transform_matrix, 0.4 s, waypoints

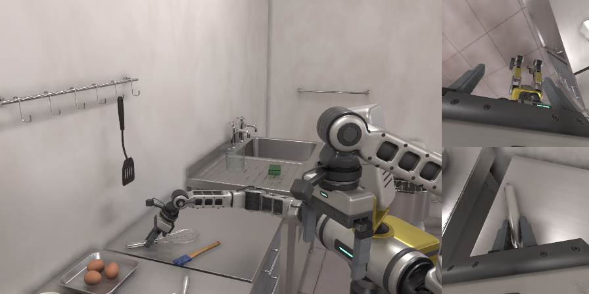R 516 -611 -13, 60 -14 -79, -23 -97 -1, 19. L 376 223 380, 0 0 -100, 0 -100 0, 110. Camera 760 646 719, -39 -88 -28, -91 40 -1
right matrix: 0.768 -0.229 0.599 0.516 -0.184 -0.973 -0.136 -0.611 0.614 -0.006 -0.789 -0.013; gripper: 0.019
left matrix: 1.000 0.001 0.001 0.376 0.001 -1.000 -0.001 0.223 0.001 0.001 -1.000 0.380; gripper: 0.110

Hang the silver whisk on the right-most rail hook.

right matrix: 0.767 -0.228 0.599 0.516 -0.183 -0.974 -0.136 -0.611 0.614 -0.005 -0.789 0.000; gripper: 0.000
left matrix: 1.000 0.001 0.001 0.376 0.001 -1.000 -0.001 0.223 0.001 0.001 -1.000 0.393
